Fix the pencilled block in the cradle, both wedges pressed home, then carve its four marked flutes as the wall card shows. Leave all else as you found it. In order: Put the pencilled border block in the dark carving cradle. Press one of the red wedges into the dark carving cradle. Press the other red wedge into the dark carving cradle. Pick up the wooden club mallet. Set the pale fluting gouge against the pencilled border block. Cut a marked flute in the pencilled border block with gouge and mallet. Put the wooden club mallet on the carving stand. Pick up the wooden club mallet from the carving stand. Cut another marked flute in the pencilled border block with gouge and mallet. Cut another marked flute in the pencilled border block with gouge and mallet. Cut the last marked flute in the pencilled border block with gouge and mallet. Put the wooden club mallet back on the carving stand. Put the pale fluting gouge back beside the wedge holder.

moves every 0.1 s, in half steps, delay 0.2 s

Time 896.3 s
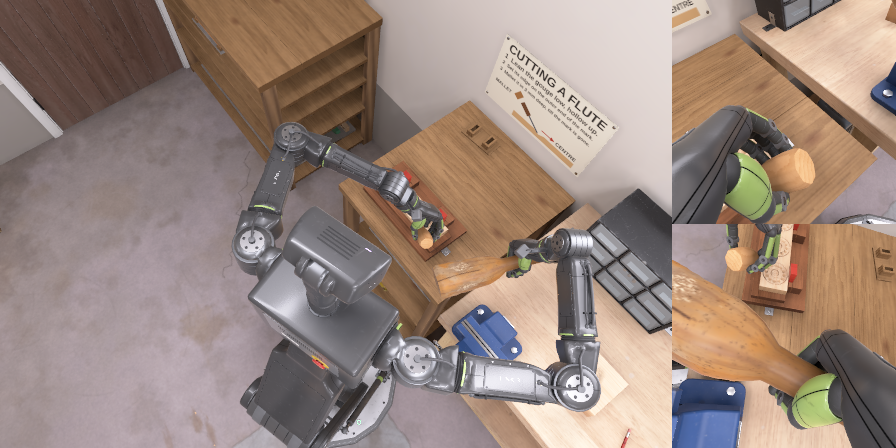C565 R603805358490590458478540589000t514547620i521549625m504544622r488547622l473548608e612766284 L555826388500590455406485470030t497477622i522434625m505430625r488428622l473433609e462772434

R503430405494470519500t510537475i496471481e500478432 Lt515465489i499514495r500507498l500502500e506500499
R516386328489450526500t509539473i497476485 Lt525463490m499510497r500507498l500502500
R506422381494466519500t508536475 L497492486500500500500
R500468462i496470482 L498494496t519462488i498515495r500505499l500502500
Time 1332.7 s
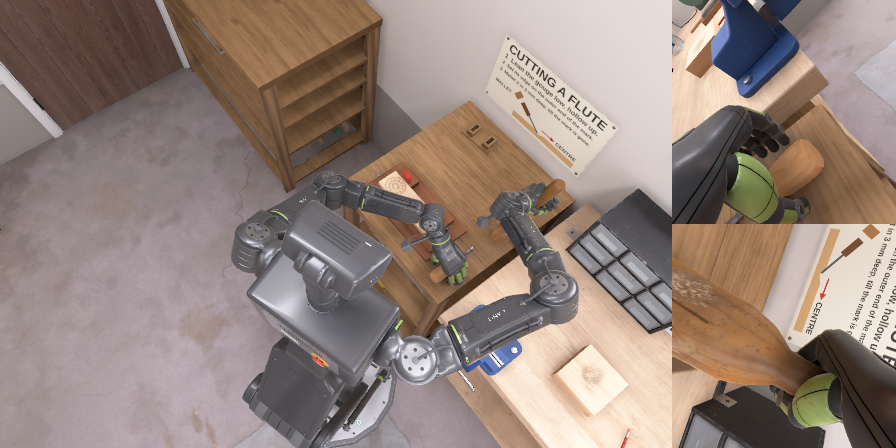C565 R638817406580556479511520597000t514548620i522552624m504550623r487549622l472551609e606751323 L571853372505600503445500583061t515491624i521416626m504415626r487416622l473413609e486800414

Ri497472483
Rt507535475
R494496501
R495496503
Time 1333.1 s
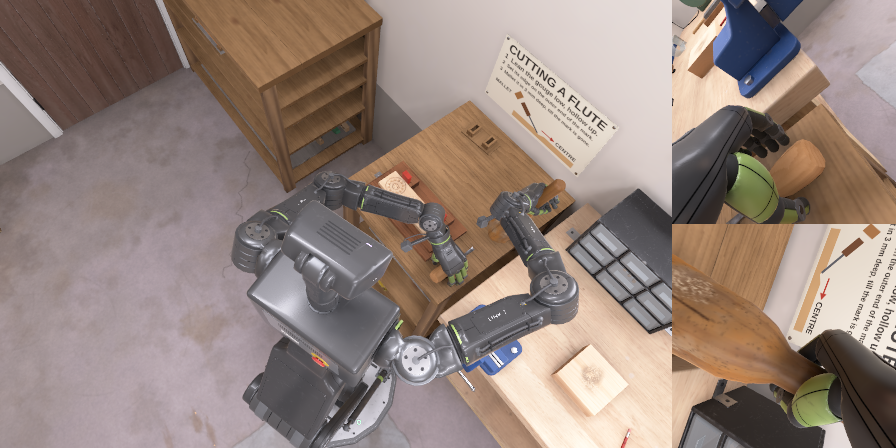C565 R638817406580556479511520597000t516548620i522552625m507550623r487548622l472550609e606751323 L571853372505600502444501583061t515491624i521416626m504415626r487416622l473413609e486800414

Ri497471483
hold
hold
Rt506533478i497472484 L496500500500502500500t500494501i500504500m500505500r500505500l500505500
Rt505527484i497475486m497492496 L493500499
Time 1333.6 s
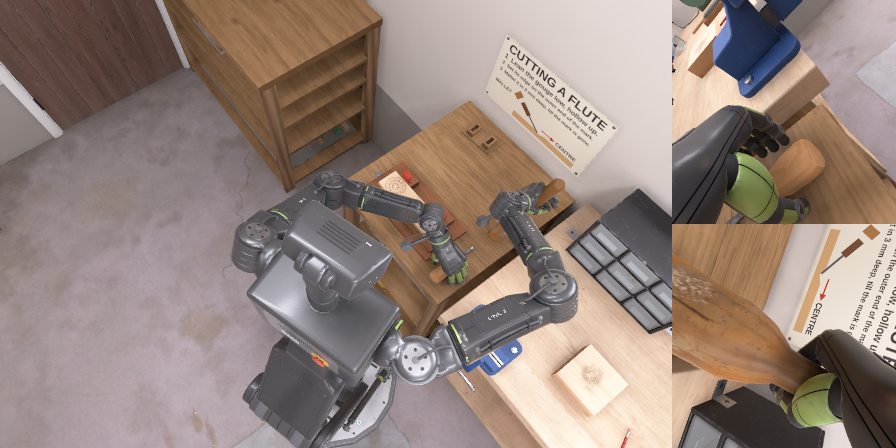C565 R638817407580556479511520597000t516548620i521552625m508550623r487548622l472550609e606751324 L571853372505600502444501583061t515491624i521416626m504415626r487416622l473413609e486800414

Rt503520489i498479489m497494497 L493500499500502500500t500495500i500505500m500505500r500505500l500504500
Rt503513494i498483492m498496498r500499500l500499500 Lt500497500i500505500m500505500r500505500l500504500
Rt504512496i498484493m500497499 Lt500497500i500505500m500506500r500505500l500504500
Lt500496500i500506500m500506500r500505500l500504500
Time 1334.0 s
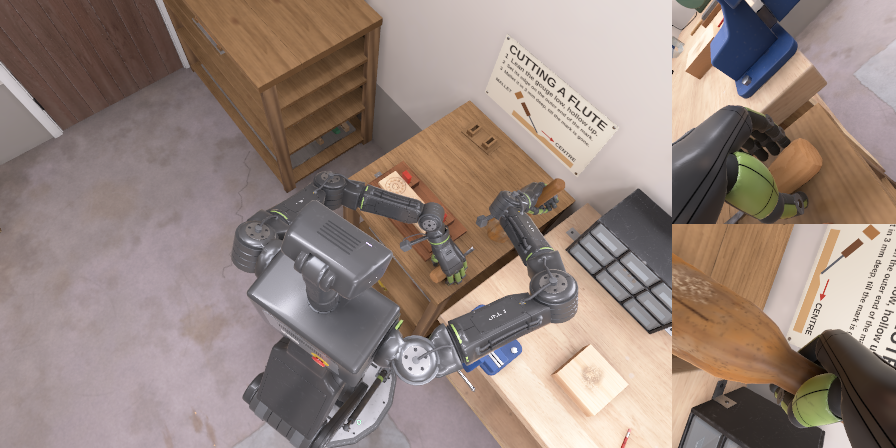C565 R638817407580556479511520597000t514548620i521552625m504549623r487548622l472550609e606751324 L570854372505600502445501584050t515485625i521421626m504421626r488421622l473418609e485800414

Lt500496500i500506500m500506500r500505500l500504500
Rt505519491i498481491m501496498 Lt500495500i500506500m500506500r500505500l500504500
Rt506524487i497478489m501494497 Lt500495500i500506500m500506500r500505500l500504500
Rt506526485i497477487m501494496 Lt500500499i500501500m500506500r500505500l500504500
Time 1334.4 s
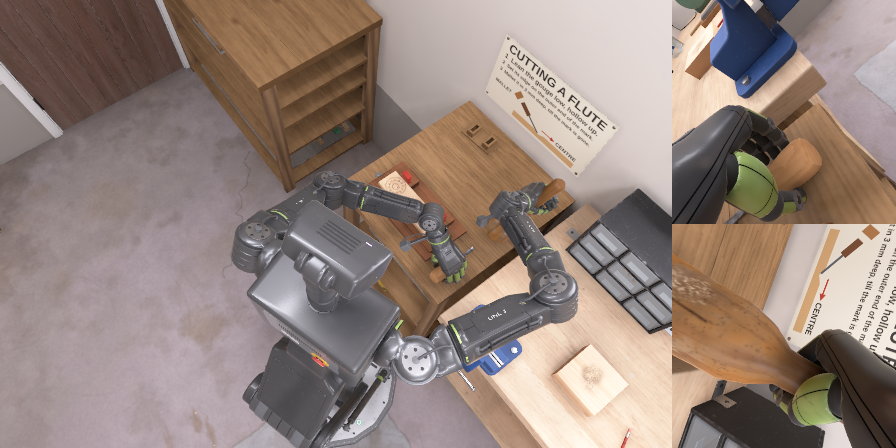C565 R638817407580556480511520597000t514547622i522552625m504549624r487547622l472549609e606751324 L570854372505600502445501584038t515481625i521428626m504429626r488428622l473424609e485800414

Rt506525486i498476487m501493496 Lt500492499i500505499m500502499r500506500l500509500
Rt506526485i497475487 Lt502476494i499511497m500504498r500505500
Rt507528483i497474486m500492496 Lt503463488i499518494m500508496
Lt504461486i499521493m500510496r500506498
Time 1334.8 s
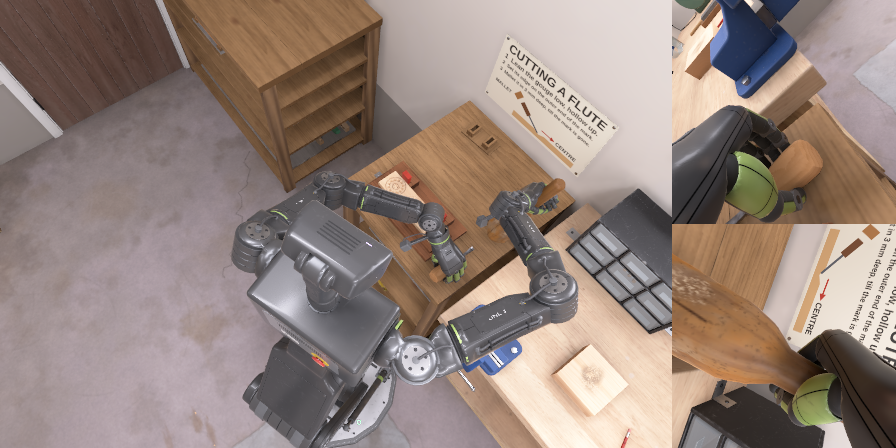C565 R638817407580556479511520597000t514548621i521551625m505549623r487547622l472549609e606751324 L570854372505600502445501584035t515481625i521430626m504432626r488435622l473432609e485800414

Rt508532479i497471483m501491495 Li499523493m501512496l500501500
Rt510536475i497469481m503491495 Lt503463486r501506498
Rm503491494
Ri497469480
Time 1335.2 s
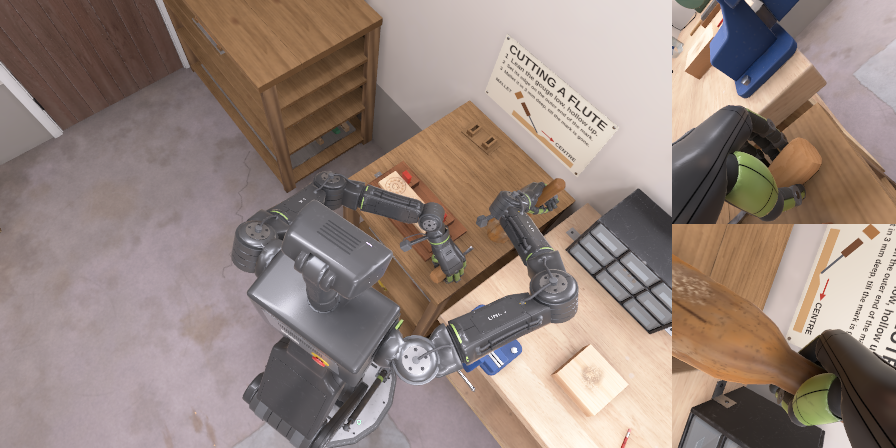C565 R638817407580556479511520597000t514549620i521551625m503547623r487547622l472549609e606751324 L570854372505600502445501584032t516478624i520430626m504432625r487436622l473435609e485800414

hold
Ri497469481
hold
L496496500
R496492497 L495488498
R497488499i497469480 L492476498498498501500t501463486
R501482502498498505500 L489456497497494499500
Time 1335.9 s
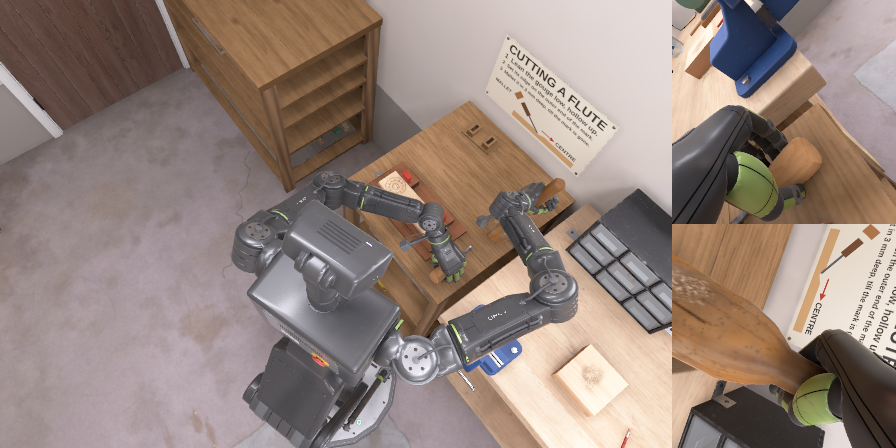C565 R638817407581556479511520597000t513549620i521550625m503547623r488547622l472549609e606751324 L570854372505600502445501584032t517478624i520430626m504432626r488436622l473435609e485800414

R507476505498496508500t511535476 L486440499496490500500
R517472511494494514500 L484426500496484500500e488468525
R525470516491490521500 L483424498494480501500e486466525
R531468520488488525500i497469480 L485432501491476500500
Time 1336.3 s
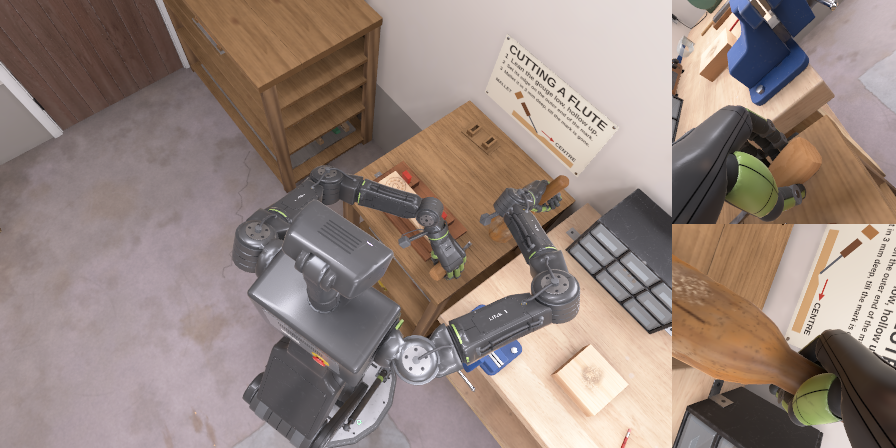C565 R640815408579558480509522597000t513549620i521550624m503547622r488547622l472549609e606750323 L568844372505600500441503581032t517478624i520430626m504432626r488436622l473435609e483798417

R533470519486488525500 L487448505491474500500t500463486
R521472509486486528500 L490460507489470501500
R505472497487484530500t512535476 L492466511488466502500
R486474483485484531500 L492468511488464502500
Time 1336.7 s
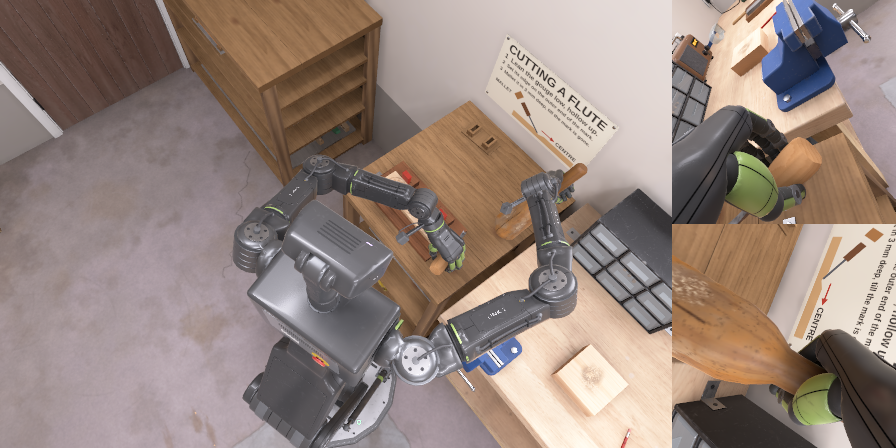C565 R647810412571568479497532595000t513549620i521550625m503547622r488547622l472549609e605749325 L566831373504600495427507568032t516478624i520430626m504432626r488436622l473435609e479792422

R472476470485484531500e502496499 L491470512488462502500
R462476464484482534500i497468479e502494492 L490470510488464502500
R459474461482482535500e502496495 L491472512488464499500
R456474460482484535500 L495474516488462499500
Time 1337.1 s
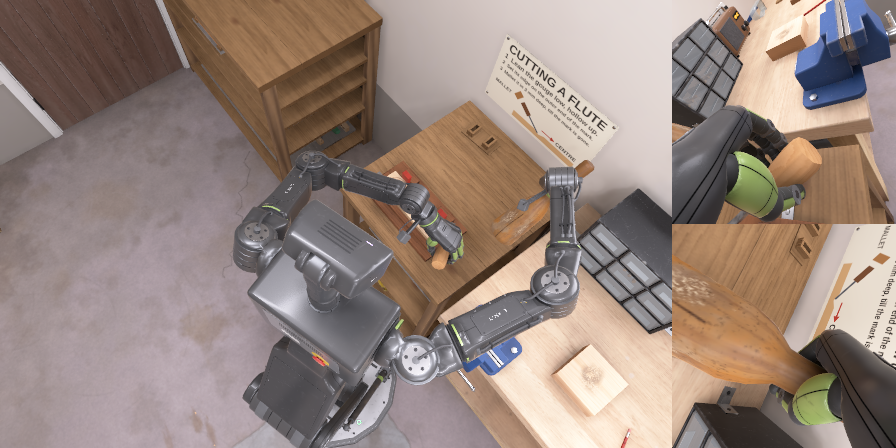C565 R645807408558579479478540589000t513549620i521550625m503547622r488547622l472549609e605748325 L565825375505599487411510545032t516478624i520430626m504432626r488436622l473435609e474791425

R456476460480484534500 L498478522488460502500
R458478459480484534500 L500484525486462503500
R457478457480484534500 L503490530487462500500
R461480462480486531500 L504494532488464502500
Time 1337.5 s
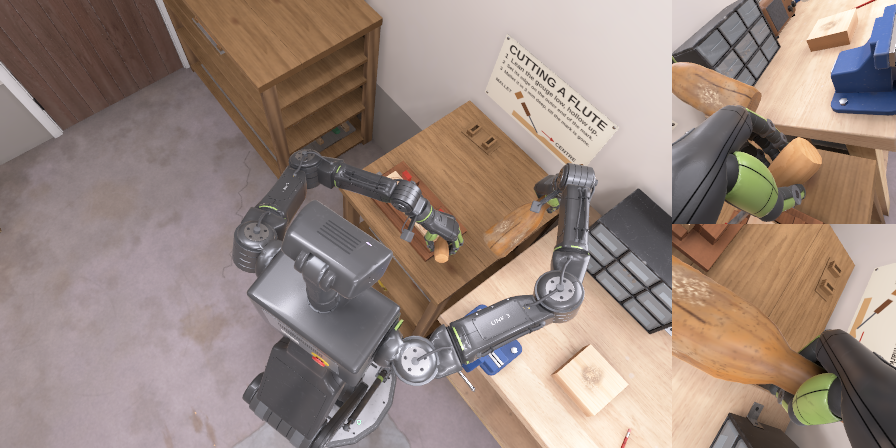C565 R636802400543587475458543580000t513549620i521550624m503547622r488547622l472549609e606747322 L565820379509598480402513517032t516478624i520430626m504432626r488436622l473435609e470792426

R466482466483486527500 L504492532488464502500t499463486
R472486474486490521500 L504494532488464502500
R482488483491496516500 L504496532489464501500
R488492491494498510500 L506496533489464501500
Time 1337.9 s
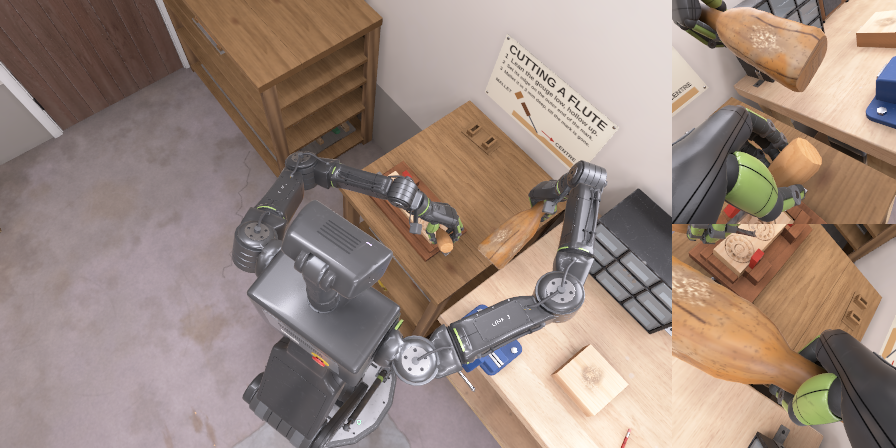C565 R629800392529591469442542569000t513549620i521550624m503547622r488547622l472549609e606747322 L567819386514595473401511489032t515478624i520430626m504432626r488436622l473435609e468794426

L505498531489466501500e499504498
R495494498496500505500 L506504528489468501500
R495494498t513534476i497467478 L505510527491472500500
L506516520494480501500
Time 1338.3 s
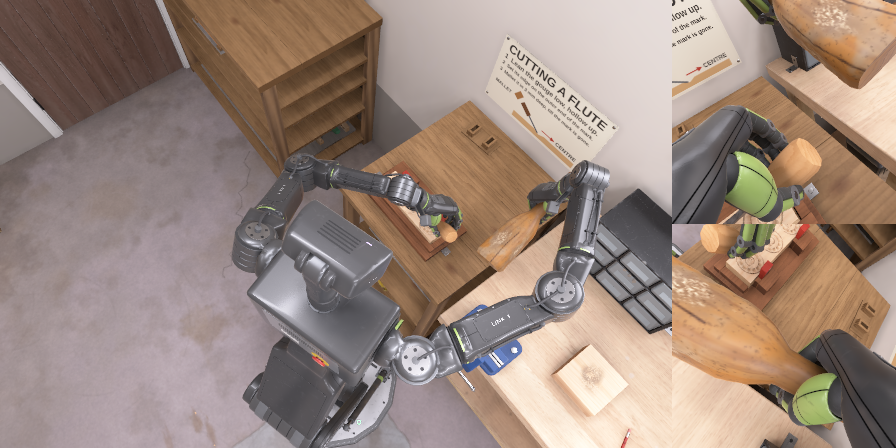C565 R628799391525591467439541567000t513549620i521550624m503547622r488547622l472549609e606748322 L569819392520593470408508463032t514478624i520430626m504432626r488435622l473435609e467796426

L505518513496486500500
L501514506497492499500
L500508504500496500500
L499502503
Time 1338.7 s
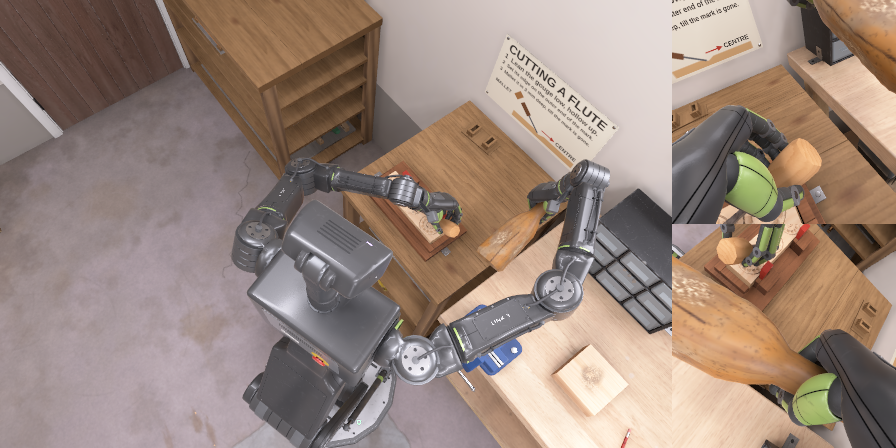C565 R628799391525591467439541567000t513549620i521549624m503547622r488547622l472549609e605748323 L571823396524592468414505450032t514478624i520430626m504432626r488435622l473435609e467798424

hold
hold
R495492498497500504500
hold
L496498497500498500500t502463486i501522493m500512495r500506498
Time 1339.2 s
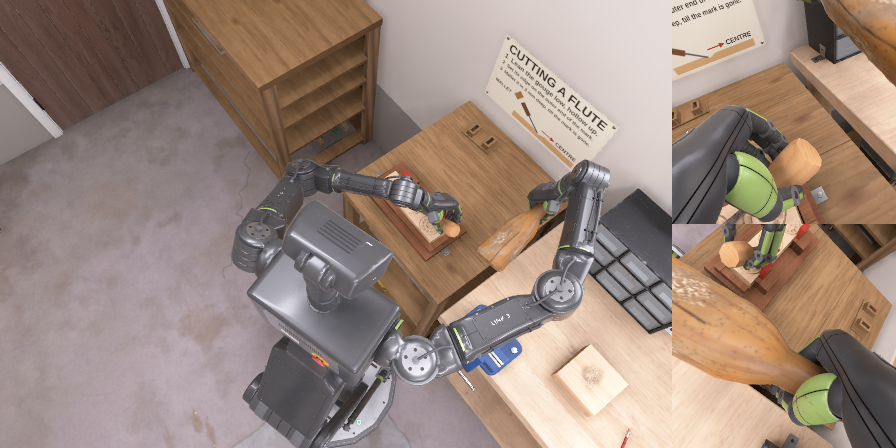C565 R628799391525591467439541567000t513549620i521549624m503547622r488547622l472549609e605748323 L572824397524592469414505449032t514478624i520430626m504432626r488435622l473435609e467799424

L497500499498496501500
L497504499498494501500
R494494497 L496504502498494501500
Rt514534477i497466477 L496506500
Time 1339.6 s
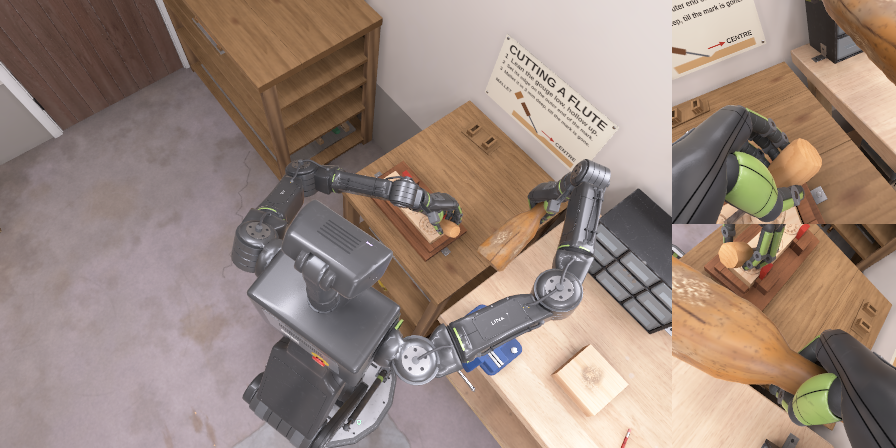C565 R628799391525591466439541567000t513549620i521549624m503547622r488547622l472549609e605748323 L572825397524592468415504448032t514478624i522430626m504432626r487435622l473435609e467800423

L496506500
L497504499
L497500499
hold
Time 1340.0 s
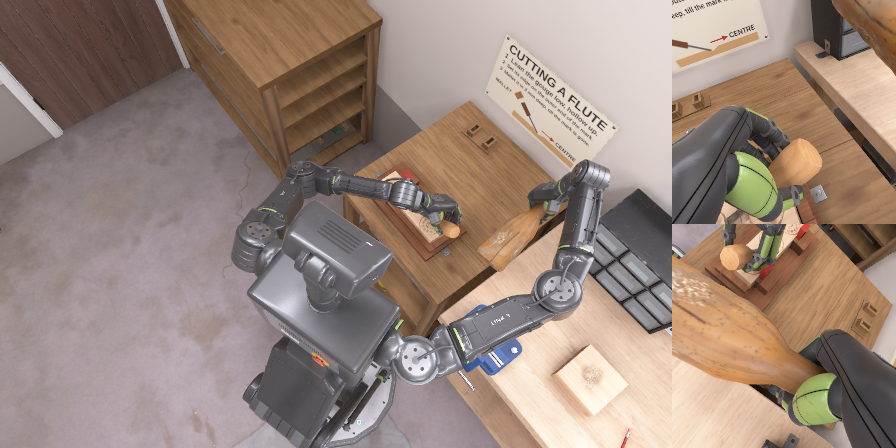C565 R628799391525591466438541567000t514549620i521550624m503547622r488547622l472549609e605748323 L572826397525592468416504445032t514478624i523430626m504432625r487435622l473435609e467801423

hold
L496492500
L496486500
L496492500
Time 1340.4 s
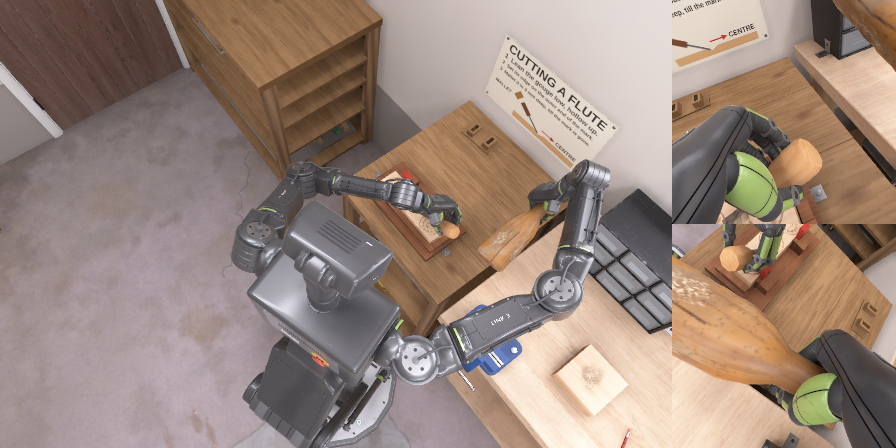C565 R628799391525591466439541567000t514549620i521550624m503547622r488547622l472549609e605748323 L572827397524592468416503445032t514478624i523430626m504432625r487435622l473435609e467801423

L496502497t503463486
L496506497
hold
hold
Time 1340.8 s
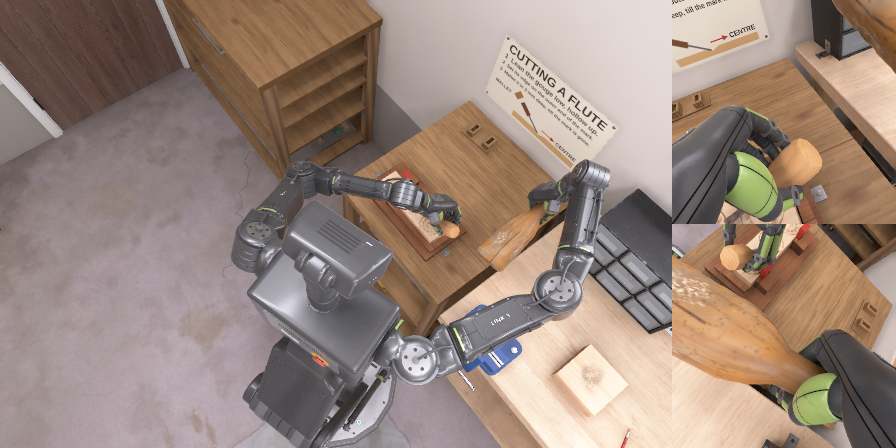C565 R628799391525591466439541567000t514549620i521550624m503547622r488547622l472549609e605748323 L572826397525592468416504445032t514478624i523430626m504432625r487435622l473435609e467801423

hold
L496490500
L495488498
L495494498
L495502498
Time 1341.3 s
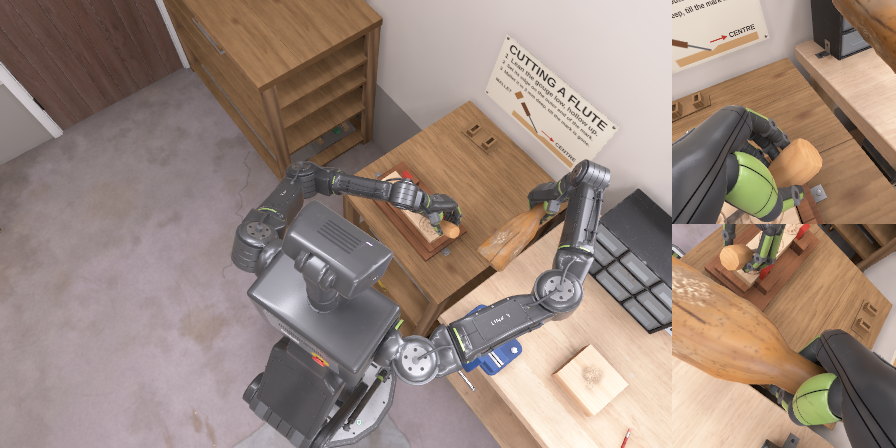C565 R628799391525591466439541567000t514549620i521550624m503547622r488547622l472549609e605748323 L572826397525592468416504445032t515478624i523430626m504432625r487435622l473435609e467801423

L495504498
hold
hold
L497496499
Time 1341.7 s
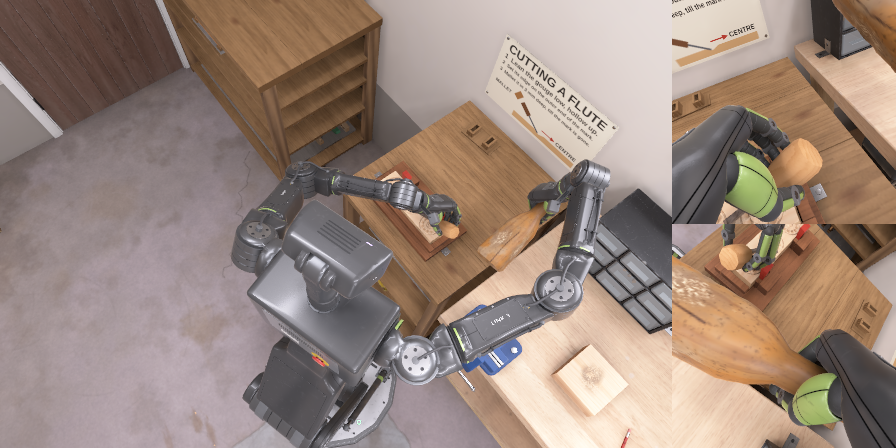C565 R628799391525591466439541567000t514549620i521550624m503547622r488547622l472549609e605748323 L571827397525592468416504445032t515478624i523430626m504432625r487435622l473435609e467801423

R488500504499504503500 Lt504463486
R463532533505522504500e499512507 L497498499
R438566565513540507500e499526512
R422580592518546504500e493534529 L497498499
R435560585516534500500e488526533 L497498499
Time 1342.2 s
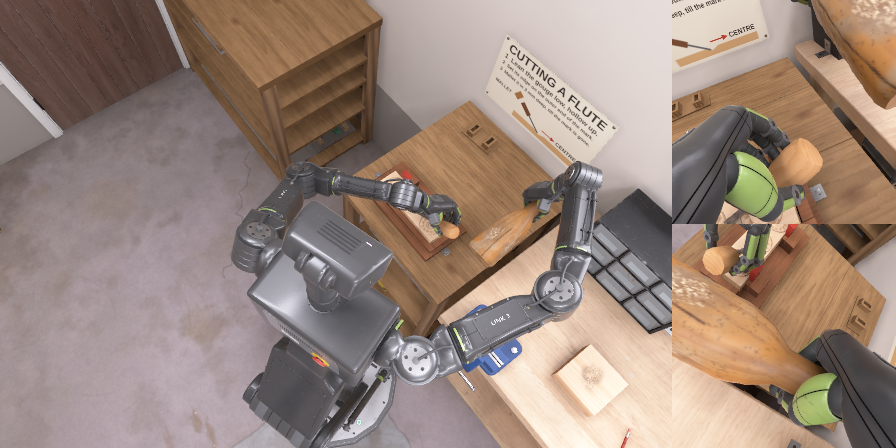C565 R623805396521592468446538575000t514549620i521550624m503547622r488547622l472549609e606749323 L571827397525592468416504445032t516478624i523430626m504432625r487436622l473435609e467801423

R509476475494494506500t514535475l502498499e502496495
R580398370476460511500t515538475i497473481e514468458 Lt510460486i498518494
R581402372480466509500i497471479l501498499e511468462
R532452437489484508500t514535476i497468478
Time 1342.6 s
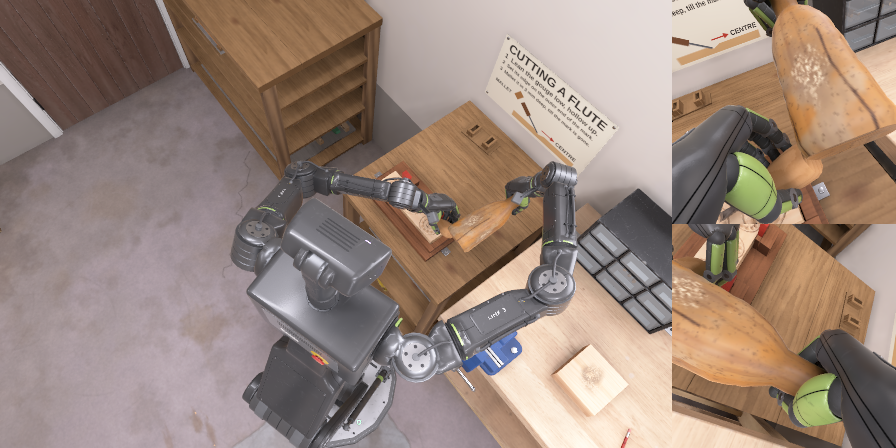C565 R619809400518593468451537579000t513548620i521548624m503546622r487547622l473549609e605752326 L571827398525591468416504445032t513480624i523433625m504433625r487436622l473435609e466801423

R501486488 Lt504461486i498521493m501510497
hold
hold
hold
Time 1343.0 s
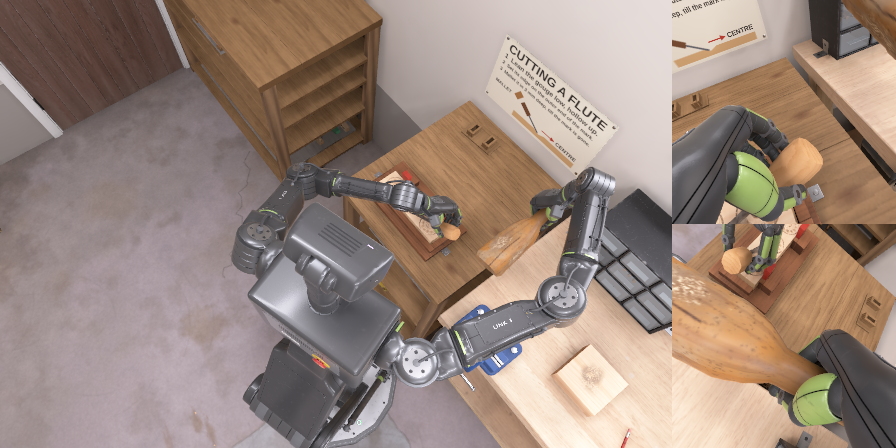C565 R628801387519591464440540570000t513549620i521547624m503546622r487547622l473548608e606748321 L572827396524592468416504446032t517479625i521431625m504433625r487437621l473435609e467801423

hold
L497496495500500500500t501462485
R497492495
R496492493
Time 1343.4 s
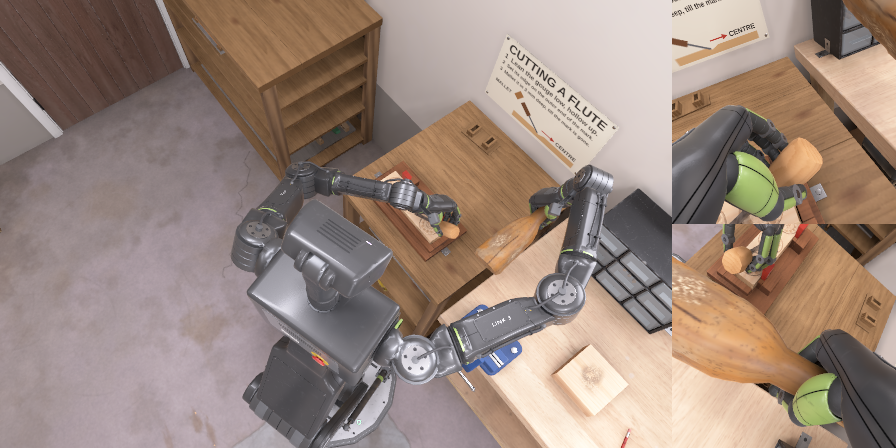C565 R628801388520591463441541570000t513549620i521547624m503546622r487547622l473548608e606748321 L571827397525592468416503445032t517479625i520431625m504433625r487438621l473435609e467801423

R494492494
R494494494
hold
hold
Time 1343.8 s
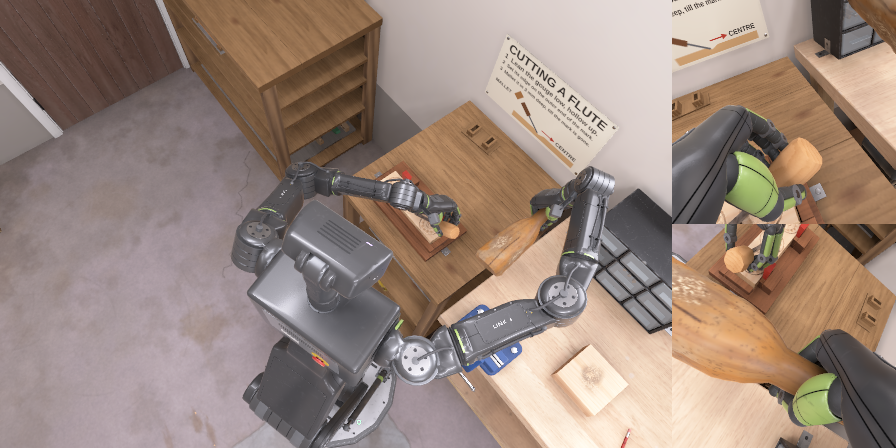C565 R628800387520591464441541570000t513549620i521547624m503546622r487547622l473548608e607748320 L571827397525591468416503445032t517478624i520430625m504433625r487437621l473435609e467801423

hold
L501492502t500462486i500522493
L505488504
L503492505
L500502504
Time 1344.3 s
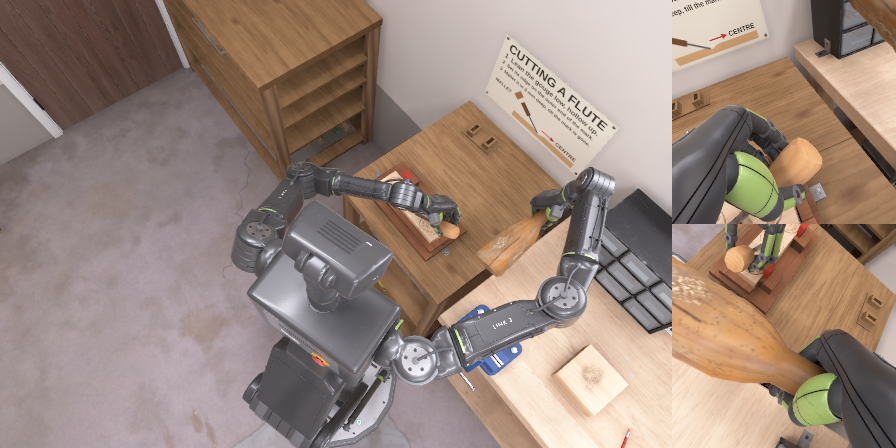C565 R628801386520591464441541570000t513549620i521547624m503546622r487547622l473548608e607748319 L572827397525592468416503445032t516478624i520431625m504433625r487437621l473435609e467801423

L498504501
hold
hold
hold
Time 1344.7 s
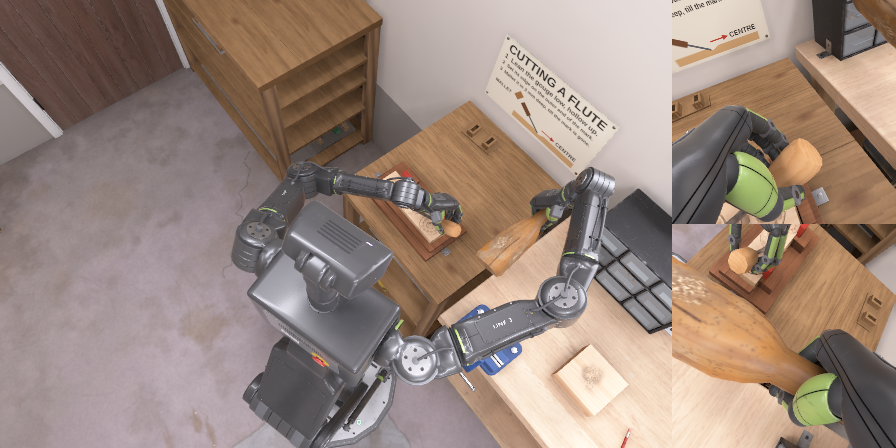C565 R628801386520591463441541570000t513549620i521547624m503546622r487547622l473548608e607748319 L573827398524592468416503445032t515478624i521431625m504432625r487437621l473435609e468801423

L495492498498502501500
L495488498495504503500
L494488501496506505500
L495494498496506505500
L495496498496506505500
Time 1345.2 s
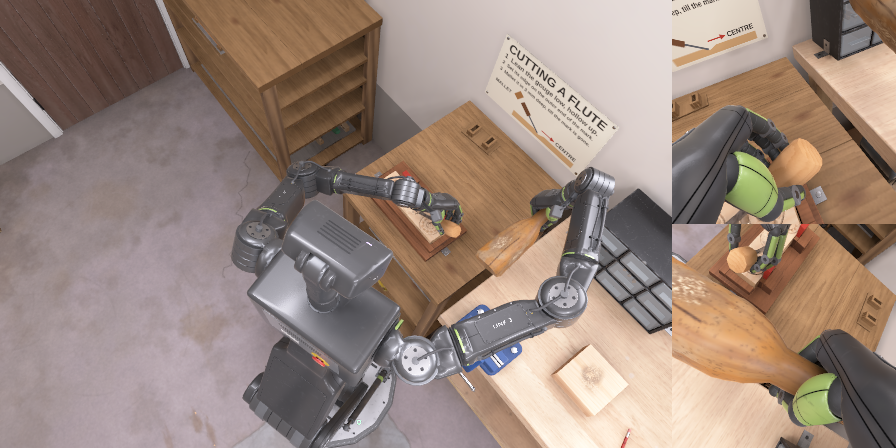C565 R628801386520591464441541570000t513549620i521547624m503546622r487547622l473548608e607748319 L572826398523591466416501446032t515478624i521431625m504432625r487437621l473435609e468800423

L495496498495506503500
L495500498498504501500
L496504500
hold
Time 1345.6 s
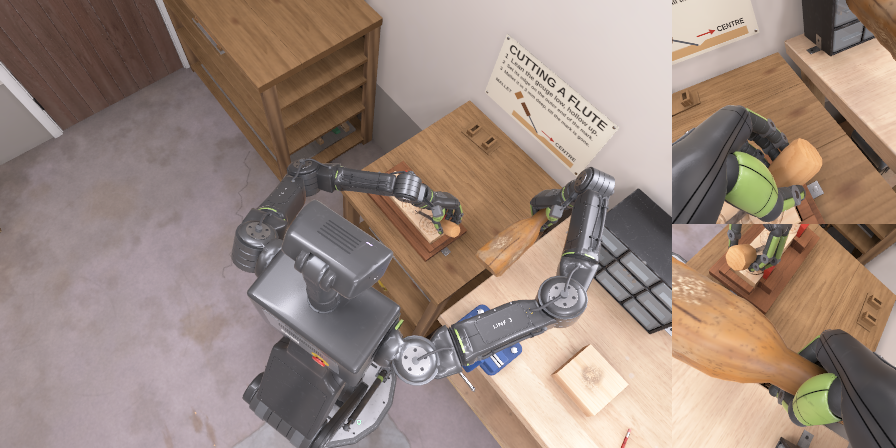C565 R628801386520591463441541570000t513549620i521547624m503546622r487547622l473548608e607748319 L572825397518591462413497451032t515478624i521431625m504432625r487437621l473435609e469799423

Rt515535475
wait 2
L495490498
L495486498
L496492500500500500500e502490504
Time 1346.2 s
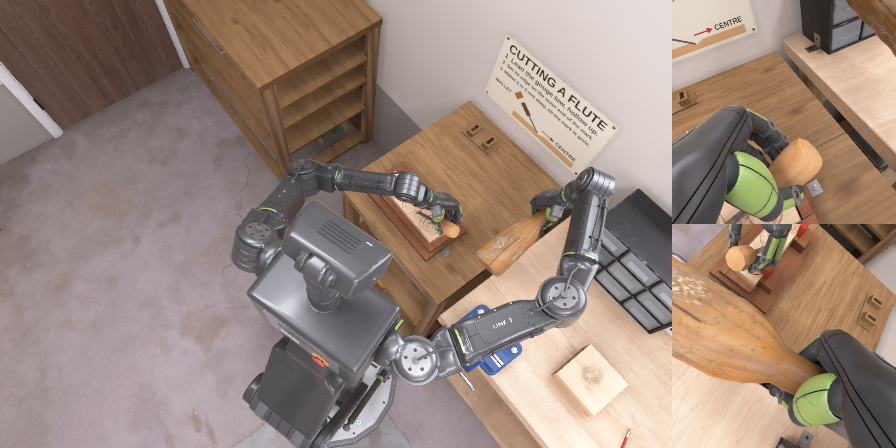C565 R628801386520591464441541570000t513549620i521547624m503546622r487547622l473548608e607748319 L572826397518591462413497451032t515478624i521431625m504432625r487437621l473435609e468799423

L496504500
hold
hold
hold
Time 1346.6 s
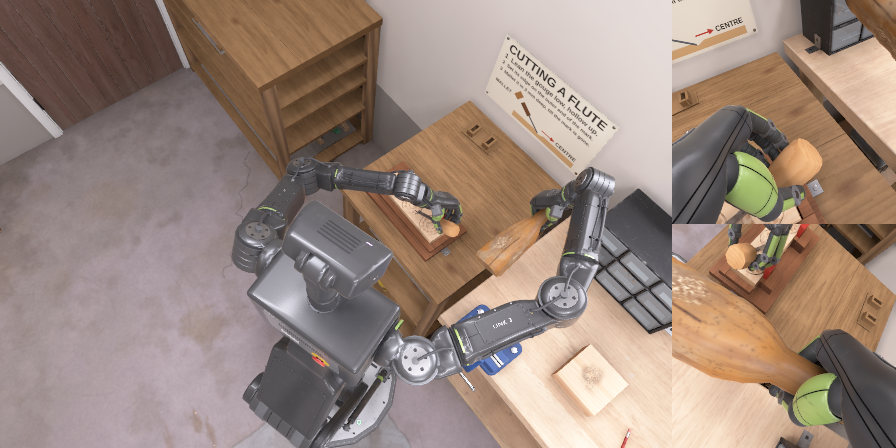C565 R628801386520591464441541570000t513549620i521547624m503546622r487547622l473548608e607748319 L571826398518591462413497451032t515478624i521431625m504432625r487437621l473435609e468798424

R464520560506514499500 L496498497
R432550618515528494500
R412570636518536495500e473528567 L498500501
R427560601517532498500
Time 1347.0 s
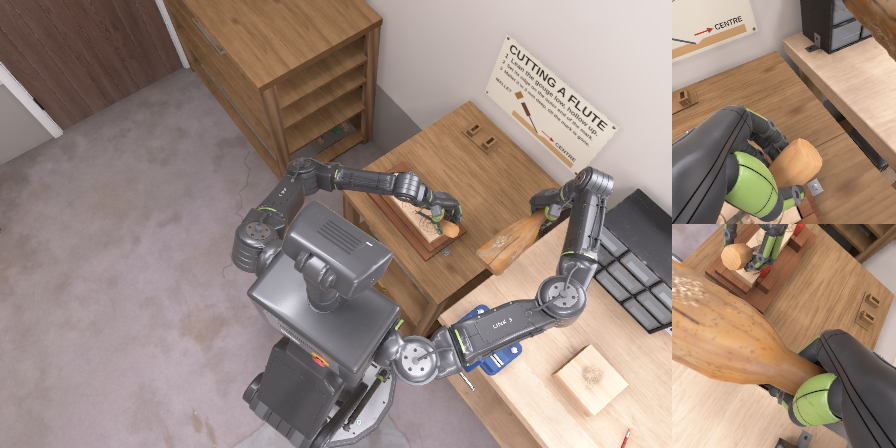C565 R626802391519592465444540573000t513549620i521547623m503546622r487547622l473548608e606749322 L571826397518591462413497451032t515478624i521431625m504432625r487437621l473435609e468798424

R509476479496494505500t515536475
R586394372476460511500t515538474i497473481e512466467
R587398374480466509500t515536475i497471480
R534452436489484508500t515535476 L500496491
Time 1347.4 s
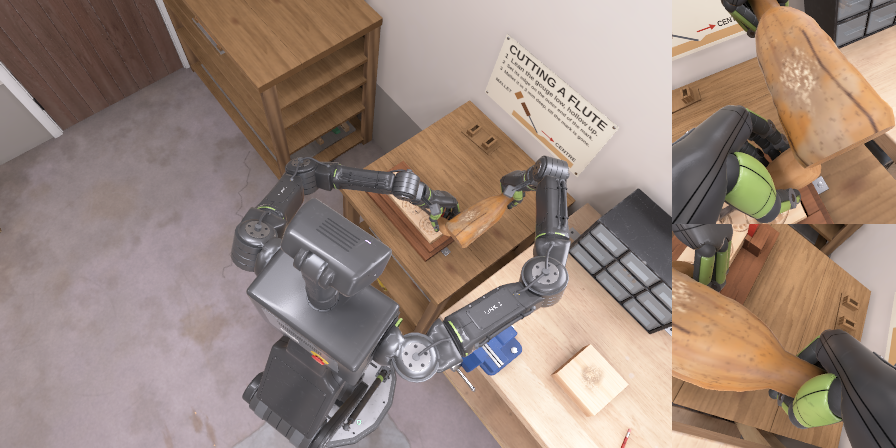C565 R616811407518593468453537580000t513549620i521546623m503546622r487547622l473549608e603752330 L571827399518591462413496451032t510479624i521432625m504432625r487435622l473435609e468798424

Lt507461486i500520494m500511496r502507498
R491494505i497470479
hold
hold
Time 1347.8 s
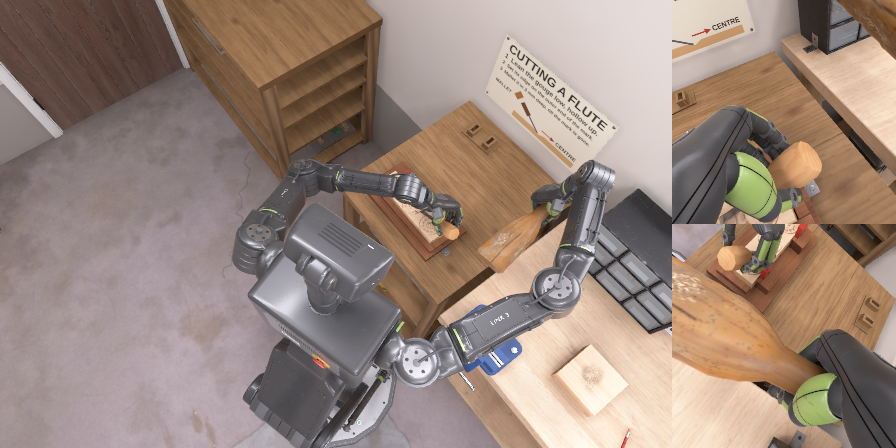C565 R629799390521591463440542568000t513549620i521547623m503546622r487547622l473548608e604748325 L572826396518591462413497451032t512479624i521432625m504432625r487435622l473435609e468798424

Rt515535475
hold
L498496496
L498496496
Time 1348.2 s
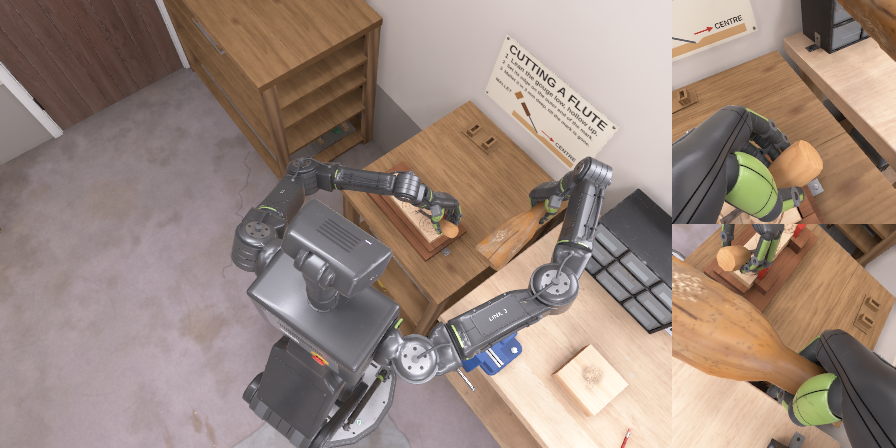C565 R628799391521590463440542568000t513549620i521547623m503546622r487547622l473548608e604748325 L571827397518591462413496451032t514479625i522432626m504432625r488436622l473435609e468798424

hold
Lt506461485i499520493r500506498
hold
hold
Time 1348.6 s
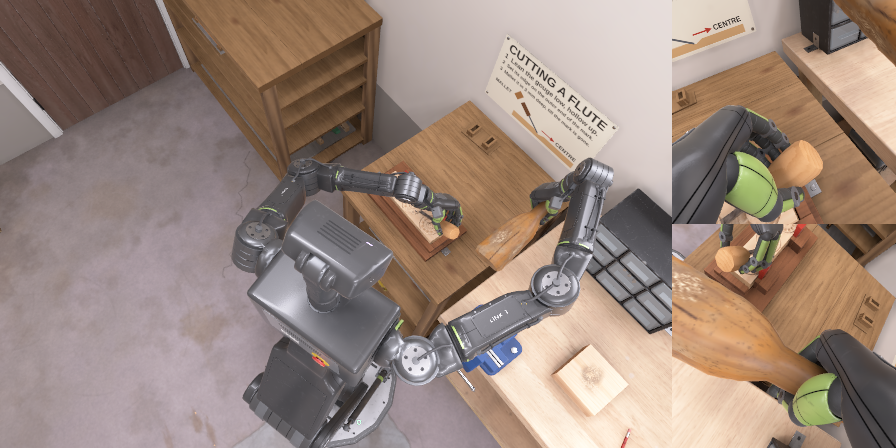C565 R628799391521590463440542568000t513549620i521547623m503546622r487547622l473548608e604748326 L572826397518591462413496451032t514479625i522432626m504432625r488436622l473435609e469798424

L498492501497500504500
L499486503494500506500
L500488504492498507500
L500494504494498506500
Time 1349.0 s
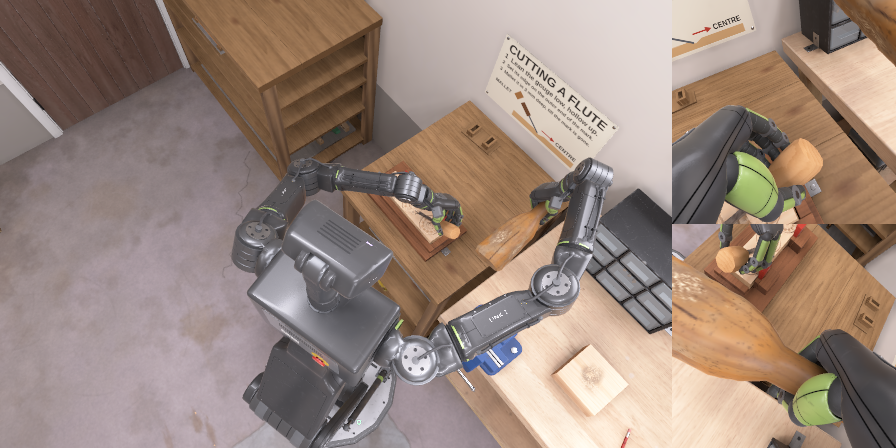C565 R628799391521590463440542568000t513549620i521547623m503546622r487547622l473548608e604748325 L572826397517591461413495451032t516479624i522431626m504432625r488436622l473435609e469798424

L499500503
L498504501
L496504500500500500500
hold
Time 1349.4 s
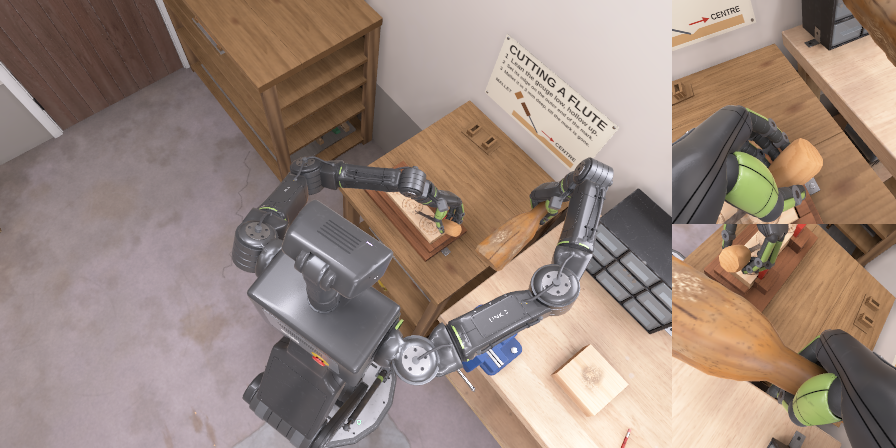C565 R628799391521590463440542568000t513549620i521547623m503546622r487547622l473548608e604748325 L573825398514589457414490450032t516479624i522431626m504432625r488436622l473435609e471797424

hold
L497496499t503462486i498522493
hold
hold
